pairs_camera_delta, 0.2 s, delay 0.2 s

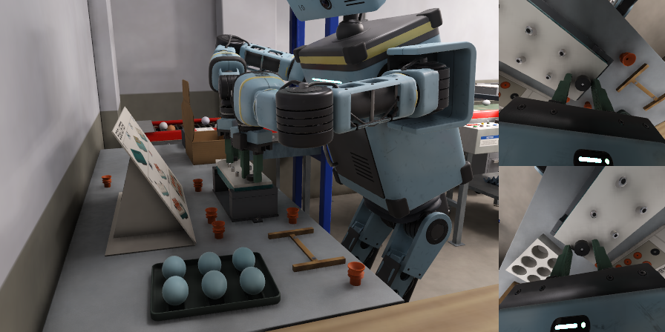R -49 -27 1213, 1 96 26, -35 25 -90, 38. L 6 24 1024, 2 96 27, 62 20 -76, 38. Base. Camera 404, -2 -96 -27

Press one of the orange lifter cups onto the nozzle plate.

R: position x=-26 y=-27 z=-5 rotation rx=-0.1 ry=-3.3 rz=-0.9 | L: position x=+1 y=-34 z=-35 | base forward=+0 left=+0 turn_left=+0.0
